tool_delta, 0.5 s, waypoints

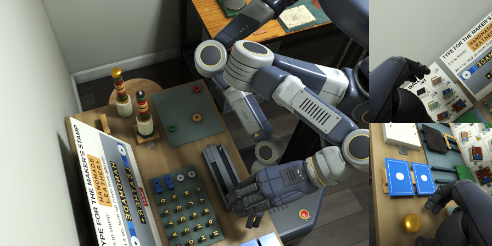R 215 1138 391, 0 100 1, -32 1 -95, 45, tips 15 17 124, 24 77 125, 6 77 125, -10 40 66, -21 40 59. L 154 762 299, -25 97 -5, 95 26 18, 96, tips 15 12 123, 21 -106 124, 4 -106 125, -13 -107 122, -28 -104 102. Base. Camera 2022, 0 85 53, 100 0 0

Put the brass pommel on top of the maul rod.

R510504547499500500501t500500500i500499501m500500500r500500500l500500500 L501500500500500500500 B500500500
